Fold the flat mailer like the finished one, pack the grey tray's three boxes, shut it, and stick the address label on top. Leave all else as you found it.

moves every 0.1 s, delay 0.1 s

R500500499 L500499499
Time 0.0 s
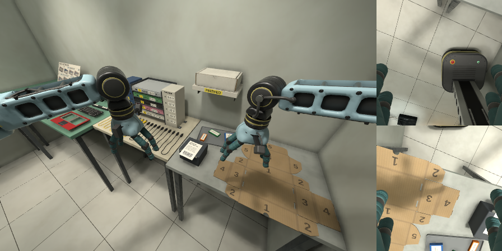C536 R547585321500600500402500518112t519434631i519566631m481566631r481434631e597518264 L457581324500600500598500482112t519566631i519434631m481434631r481566631e394537282 E511536

R500497499 L500497499
R500492499e499493501 L501492499e501492501
R501483498e500484501 L501483499e501484501
R501474498e500476501 L501474499e501475501
R501466498e500471500 L500466498e501470501
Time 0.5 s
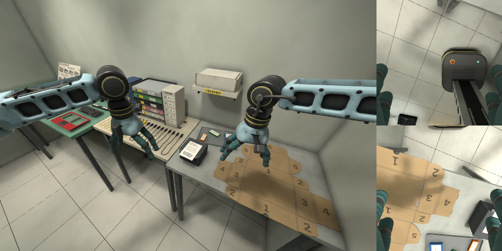C536 R547584321500600500402500518112t519434631i519566631m481566631r481434631e597517263 L457580324500600500598500482112t519566631i519434631m481434631r481566631e395536282 E511536

R501465498e499469500 L500465498e501468501
R500465499e499469500 L500465498e501468501
R500468499e499470501 L500468499e501469501
R500469499e499470501 L501468499e501469501
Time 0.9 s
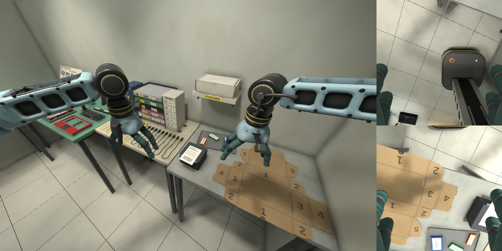C536 R547583321500600500402500518112t519434631i519566631m481566631r481434631e597517263 L457579324500600500598500482112t519566631i519434631m481434631r481566631e395535282 E511536

R500470499e499471501 L501469499e501470501
R501471499e499471501 L501470499e501471501
R501471499e500472501 L500471498e501471501
R501473499e500472502 L500473498e500471501
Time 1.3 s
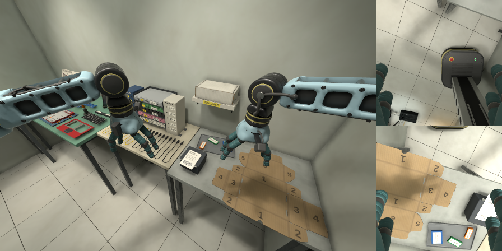C536 R547583321500600500402500518112t519434631i519566631m481566631r481434631e597516263 L457579324500600500598500482112t519566631i519434631m481434631r481566631e395535282 E511536

R500478499e500474502 L500478498e500474501
R500486498 Le500482501
hold
hold
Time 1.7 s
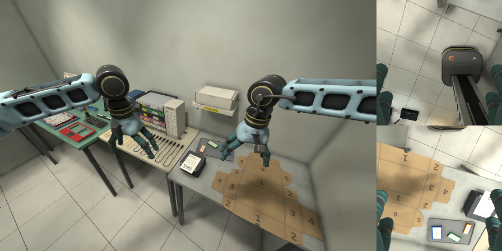C536 R547585321500600500402500518112t519434631i519566631m481566631r481434631e597518264 L457581324500600500598500482112t519566631i519434631m481434631r481566631e394537282 E511536

hold
hold
B500501499
B504505492
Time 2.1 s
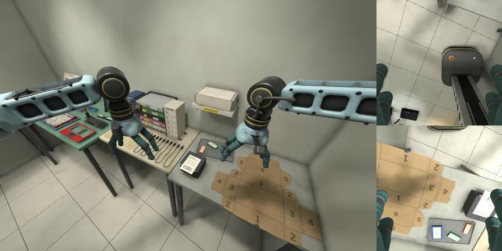C536 R547585320500600500402500518112t519434631i519566631m481566631r481434631e597518264 L457581324500600500598500482112t519566631i519434631m481434631r481566631e394537282 E511536

B511512479
B520521464
B527530450
R498501504 B534537438
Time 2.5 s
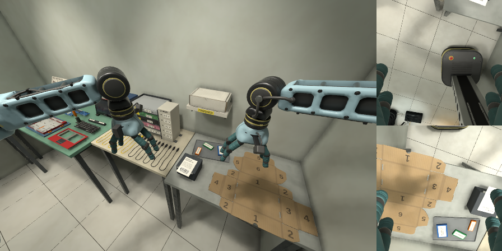C536 R547585321500600500402500518112t519434631i519566631m481566631r481434631e596518266 L457580325500600500598500482112t519566631i519434631m481434631r481566631e394537284 E511536

B539541430
B542543425
B542544424
B541543425
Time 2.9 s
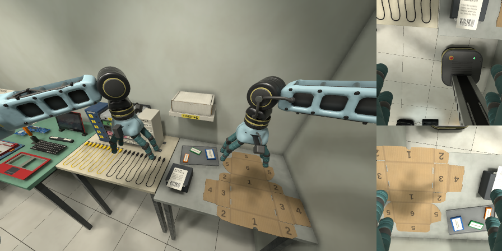C536 R547585321500600499402500518112t519434631i519566631m481566631r481434631e598518264 L457581325500600499598500482112t519566631i519434631m481434631r481566631e395537282 E511536

B538539431
B533534440
B526528452
B518521465
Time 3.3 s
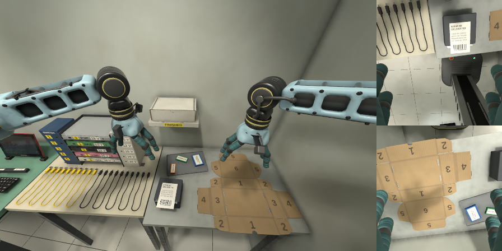C537 R547585320500600499402500518112t519434631i519566631m481566631r481434631e598518262 L458581324500600499598500482112t519566631i519434631m481434631r481566631e395537281 E511536

B510512481
hold
hold
hold
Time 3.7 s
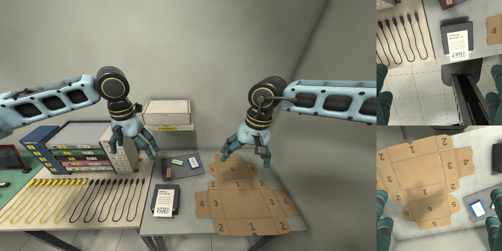C536 R547585320500600500402500518112t519434631i519566631m481566631r481434631e598518263 L458581324500600500598500482112t519566631i519434631m481434631r481566631e395537282 E511536

hold
hold
hold
hold
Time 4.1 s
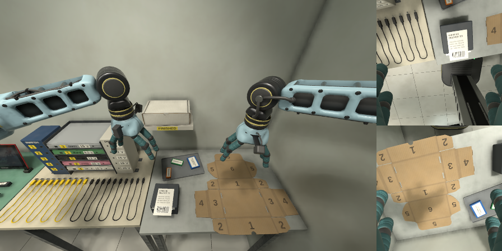C536 R547585321500600499402500518112t519434631i519566631m481566631r481434631e597518264 L457581324500600499598500482112t519566631i519434631m481434631r481566631e394537282 E511536

hold
hold
hold
hold
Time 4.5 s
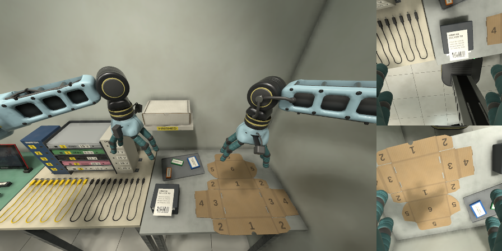C536 R547585321500600500402500518112t519434631i519566631m481566631r481434631e597518264 L457581324500600500598500482112t519566631i519434631m481434631r481566631e394537283 E511536

hold
E493509
E474532
E450560
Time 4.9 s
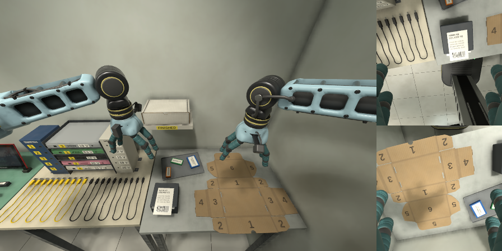C538 R544584322500600500401500515112t519434631i519566631m481566631r481434631e596517266 L455580323500600500599500485112t519566631i519434631m481434631r481566631e393536280 E509538

E434578
E436575
E456552
hold
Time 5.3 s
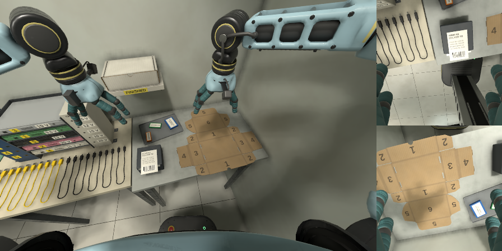C555 R519577334500600500400500491112t519434631i519566631m481566631r481434631e583511293 L432573313500600500600500509112t519566631i519434631m481434631r481566631e383530256 E495555

hold
hold
hold
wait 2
R499515512491493513500t500507500i500493500m500493500r500507500 L509508504500511502500t500493500i500507500m500507500r500493500
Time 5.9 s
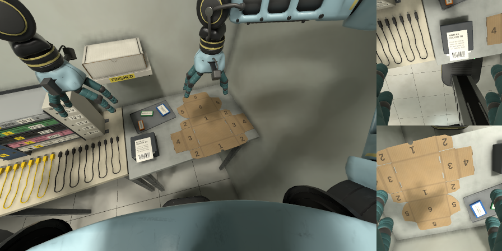C557 R516577335500600500401500488112t519434631i519566631m481566631r481434631e581510296 L429572312500600500599500512112t519566631i519434631m481434631r481566631e382529253 E493557

R496531525482486526500t500512500i500488500m500488500r500512500 L517518509500521504500t500488500i500512500m500512500r500488500
R497546538479480539500t500512500 L524526514500531506500t500488500i500512500m500512500r500488500
R499554545482479548500t500511499i500489499m500489499r500511499 L528529517501535507500t500489500i500511500m500511500r500489500
R500556544490482554500t500511500i500489500m500489500r500511500 L529530517501537506500t500489500i500511500m500511500r500489500
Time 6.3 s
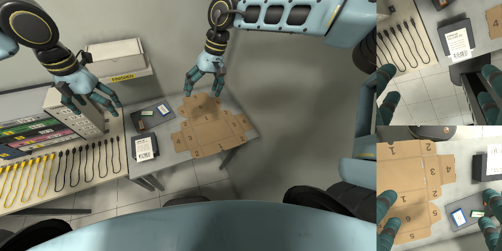C557 R514587343472593478409466475090t519447631i519554631m481554631r481446631e585526302 L435579315495600500599505487091t519553631i519446631m481446631r481554631e385529259 E493557

R500555540499486559500t500511500i500489500m500489500r500511500 L529530514501537506500t500489500i500511500m500511500r500489500
R501552535509493562500t500512500i500488500m500488500r500512500 L528530513501537506500t500489500i500511500m500511500r500489500e521501530
R502550532517500563500t500512500i500489500m500489500r500511500 L527530513501537506500t500489500i500511500m500511500r500489500
R506547530525509561500t500512500i500489500m500489500r500511500 L527531515501536506500t500489500i500511500m500511500r500489500
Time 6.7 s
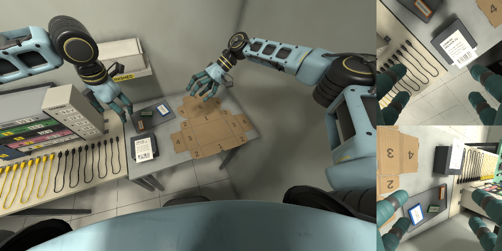C557 R511602354426560471450421464063t519462631i519541631m481541631r481459631e588552304 L443588320489599504586511450065t519540631i519458631m481458631r481542631e391529268 E493557

R511545528530518558500t500512500i500488500m500488500r500512500 L528531516501536506500t500488500i500511500m500511500r500489500
R516544526534529551500t500512500i500488500m500488500r500512500 L528531516501536506500t500488500i500512500m500512500r500488500
R521543523535539543500t500512500i500488500m500488500r500512500 L527531515501537507500t500488500i500512500m500512500r500488500
R526542521534547531500t500512500i500488500m500488500r500512500 L527530514501537507500t500487500i500513500m500513500r500487500e525508524
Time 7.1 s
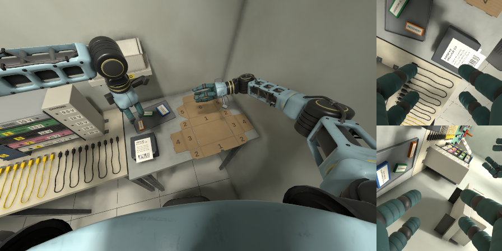C557 R513614363401513502488418444036t519476631i519528631m481528631r481472631e591576295 L451598325485598509560516422038t519525631i519471632m481471632r481529632e397532276 E493557

R530541518530553520500t500512500i500487500m500487500r500513500 L526530514501537506500t500487500i500513500m500513500r500487500e525508522
R532539516524557508500t500506500i500487500m500487500r500513500 L527530514501537506500t500494499i500513499m500513499r500487499
R532536514517559499500t500505500i500494500m500494500r500506500 L526531515501537506500t500495499i500506499m500506499r500494499
R532531512508558490500t500501499i500497499m500497499r500503499 L526531515501537506500i500506500m500506500r500494500
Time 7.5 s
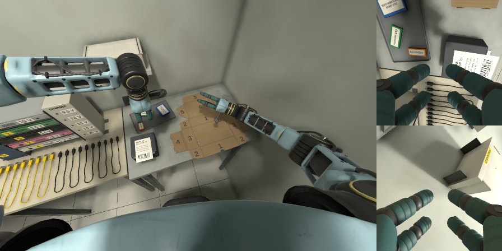C557 R521625371417488554466433434013t519486631i519515632m481515632r481485632e593594278 L459607330483597516525520405014t519514631i519485631m481485631r481515631e405534283 E493557

R533526510500555484500t500506498i500493497m500493497r500507497 L526531516501537506500t500493498i500508497m500508497r500492497
R536520508492551479500t500501500i500499500m500498500r500502500 L526531516501537506500t500499500i500503500m500503500r500497500
R539515507485547476500t500504499i500492498m500492498r500508498 L526530516501537506500t500493497i500512495m500512495r500489495e526514515
R544513506478542474500t500508497i500487495m500487495r500513495 L526530515501537506500t500502501i500498501m500498501r500502501e525512513
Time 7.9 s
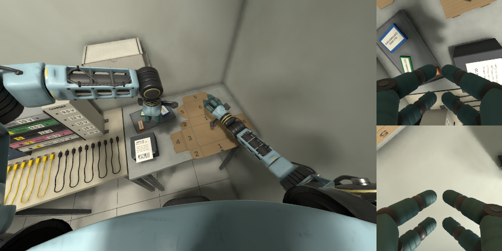C557 R531631375456501590427442464006t519489631i519511630m481511630r481489630e583609258 L467617336483596522486520403004t519510630i519490630m481490630r481510630e413539288 E493557

R548513504471537473500t500499501i500501501m500501501r500499501 L526530515501537506500i500498501m500498501r500502501
R550516503466531474500 L526530515501537506500
R550518503462524475500 L526531516501537506500
R550519504458516477500i500503501e466493535 L526531516501537506500
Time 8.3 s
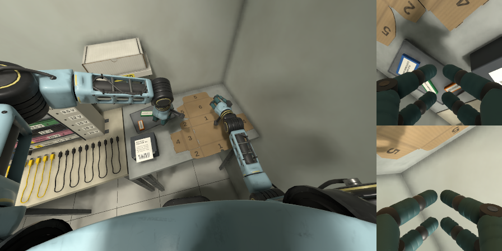C557 R546637378492537592408462507006t519489631i519511631m481511631r481489631e559615251 L475626341487595529449518416007t519512631i519489631m481489631r481511631e421543292 E493557

R551519506456509479500t500499500 L526531516501536506500
R553516508455501484500 L526530516502537506500
R554512508454494489500 L526530516502537506500e527516506
R552503507456487497500 L526530516501537506500e528519505
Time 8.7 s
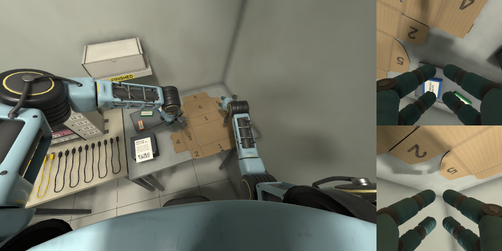C557 R561644380507574567403488523008t519488631i519512631m481512631r481488631e560611266 L483636346493594533420514442007t519512631i519489631m481489631r481512631e428549294 E493557

R545495505459482504500 L525528515501535506500e526518503
R531491502471485507500 L518521511501526505500
hold
R506494498492496504500
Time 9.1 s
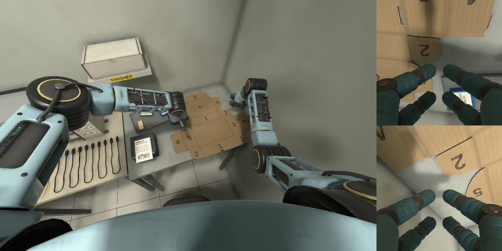C557 R572644380496593537401491511008t519488631i519512631m481512631r481488631e567600283 L489643350498594535405509469007t519512631i519489631m481489631r481512631e434553294 E493557

hold
hold
hold
hold
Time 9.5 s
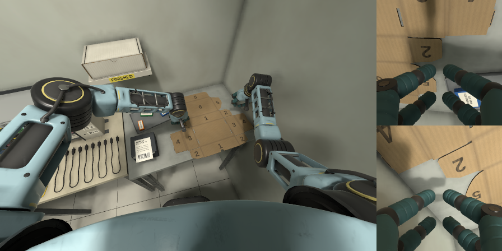C557 R573643380494594534401490510008t519488631i519512631m481512631r481488631e569599285 L490643351498593536405509471007t519512631i519489631m481489631r481512631e435553295 E493557

hold
hold
R498498498 L499499498
R498497497 L498499497
hold
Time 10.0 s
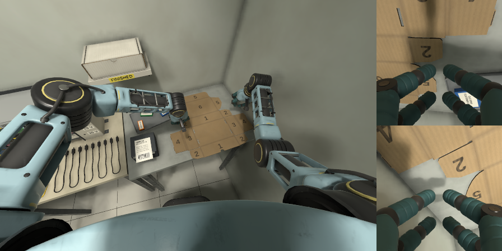C557 R573643380494594534401490510008t519488631i519512631m481512631r481488631e568599285 L490643350498593535405509471007t519512631i519489631m481489631r481512631e435553295 E493557

hold
hold
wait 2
L500499499e494515497
Le488527494
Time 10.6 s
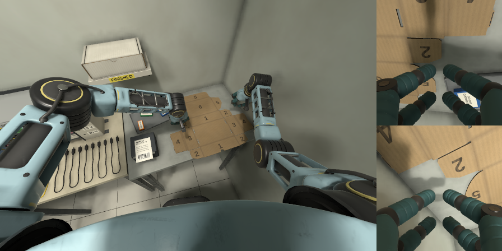C557 R572643380494594535401490510008t519488631i519512631m481512631r481488631e568599285 L490643350498593536405509470007t519512631i519489631m481489631r481512631e434554295 E493557

Le485541490
Le486546487
R499499499 Le489549484
Le494549482
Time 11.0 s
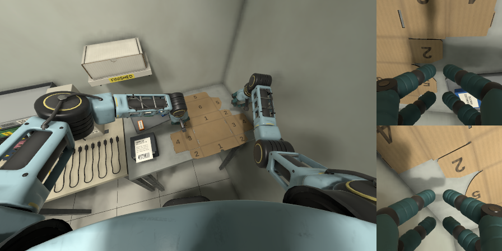C557 R573643380494594535401490510008t519488631i519512631m481512631r481488631e568599285 L490643350498594535405509471007t519512631i519489631m481489631r481512631e430566291 E493557

Le498546481
hold
hold
hold
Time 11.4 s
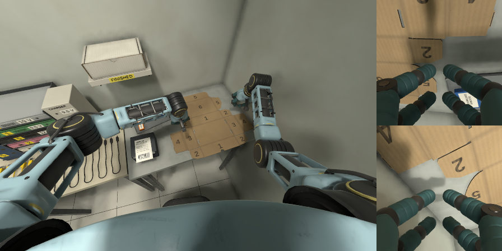C557 R572643380494594535401490510008t519488631i519512631m481512631r481488631e568599285 L490643350498594535405509471007t519512631i519489631m481489631r481512631e429577287 E493557

hold
hold
hold
R498513501 L498514501
R498528503 L497528503
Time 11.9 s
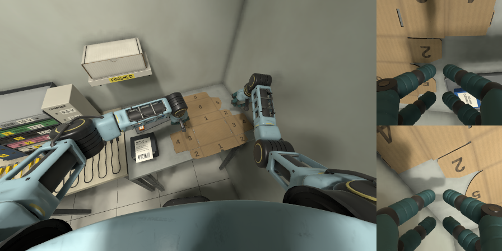C557 R572643380494594535401490510008t519488631i519512631m481512631r481488631e568599285 L490643350498593535405509470007t519512631i519489631m481489631r481512631e429578287 E493557

R497540505 L497541505
R497543506 L497543506
R497536504 L498537504
R498527501 L498528501
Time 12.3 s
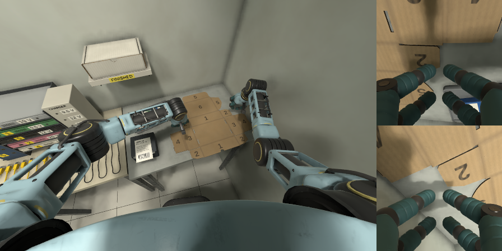C557 R572654382494594534401490510008t519488631i519512631m481512631r481488631e568597287 L489654352498594535405509470007t519512631i519489631m481489631r481512631e434582285 E493557

R499519499 L498520500
R499515498 L498515499
L499510499
hold
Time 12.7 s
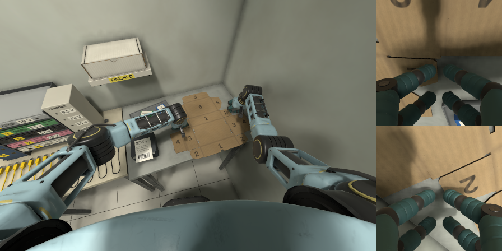C557 R572661383494594535401490510007t519488631i519512631m481512631r481488631e567597288 L489661353498593536405509470007t519512631i519489630m481489631r481512631e436584284 E493557

R500502499 Li500499501
Li500498501
R500502499
hold
